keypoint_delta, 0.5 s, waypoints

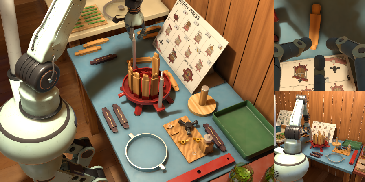R -21 979 1273, 1 100 0, 27 0 96, 26, tips 0 -22 147, 18 10 147, -17 10 147. Base. Camera 1136, -1 73 68, 100 1 0

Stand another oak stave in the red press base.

R602605501491499488510499511t500494500i507503500m493504500 B500500500
